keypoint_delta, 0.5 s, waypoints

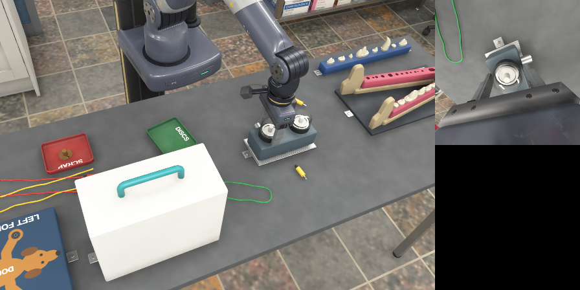R 205 814 709, -1 100 0, -32 -1 95, 67. Camera 1756, 6 78 62, 100 -8 0

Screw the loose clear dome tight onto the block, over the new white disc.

R500500500558501571441500428
